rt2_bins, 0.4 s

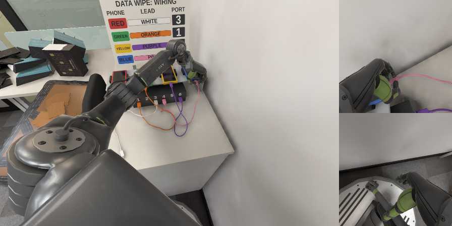R 43 -219 411, 13 57 -81, 9 -82 -57, 96, tips 15 -12 123, 21 106 124, 4 106 125, -13 107 122, -28 104 102. L 622 273 985, 3 -4 -100, -79 61 -4, 2, tips 17 -35 106, 19 -58 108, 6 -45 63, -10 -43 56, -22 -42 51. Base. Head 37 50. Camera 83 47 1434, 51 38 -77, 60 -80 0

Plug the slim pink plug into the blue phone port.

0 128 128 128 128 128 128 0 128 128 128 128 128 128 128 128 128 128 128 128 128 128 128 127 128 129 126 127 128 254 129 128 129 128 128 128 128 128 128 128 128 128 128 128 128 128 128 128 128 128
